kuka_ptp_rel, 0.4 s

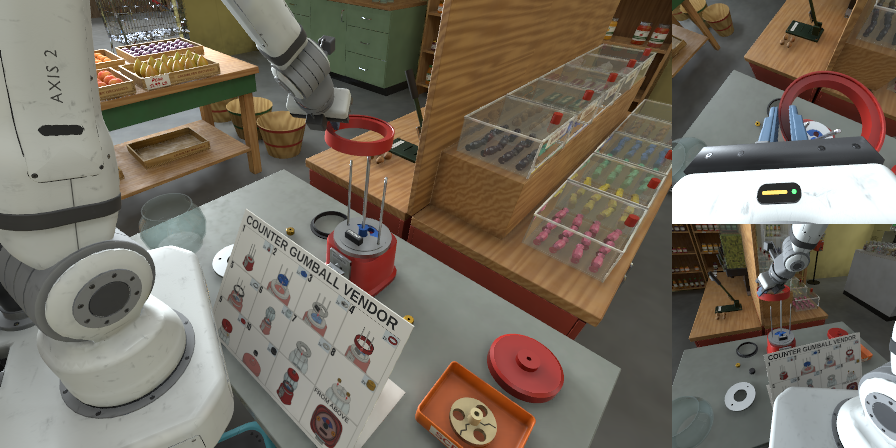R joints -29 9 130 -75 -16 58, 488 303 409, 47 56 -68, 77 -63 2, 15. Torso joints 599. Base. Camera 191 -361 722, 34 70 -63, 91 -42 2

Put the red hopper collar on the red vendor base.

PTP_REL {A1 3.41, A2 3.64, A3 2.60, A4 14.90, A5 -3.85, A6 -18.15}
GRIP(0.0)
